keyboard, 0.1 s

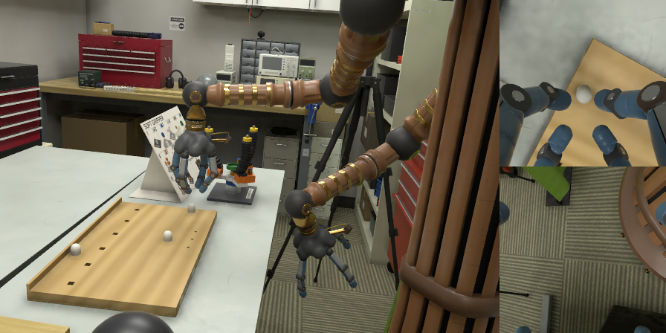R 289 691 1278, 42 85 30, -66 52 -54, 195, tips 0 -110 179, 109 0 179, 0 109 179, -109 0 179. L -144 462 1327, 0 100 0, 92 0 -38, 42, tips 0 31 179, 30 -1 179, 0 -31 179, -30 0 179. Base. Camera 1311, 2 28 96, 100 -7 0

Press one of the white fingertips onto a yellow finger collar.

L> f9 s1
